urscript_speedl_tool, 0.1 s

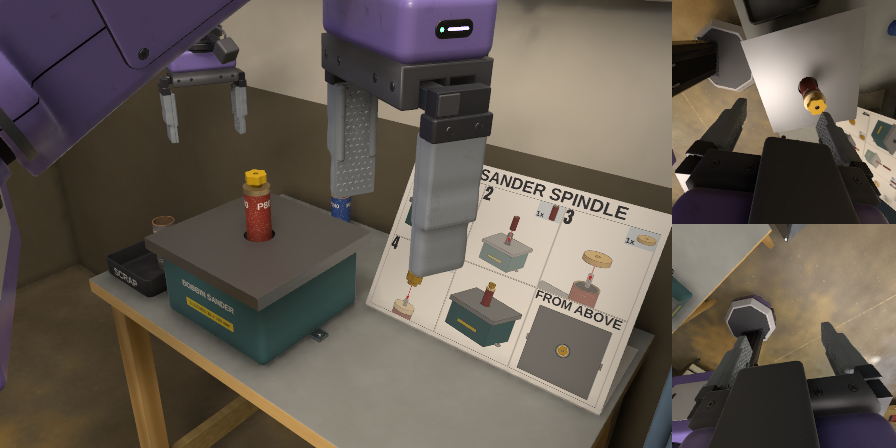R 32 147 307, 0 100 0, 39 0 -92, 94. L -197 281 865, 0 100 0, 90 0 44, 94. Base. Camera 624, 0 46 89, 100 -1 0

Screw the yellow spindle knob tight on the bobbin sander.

halt
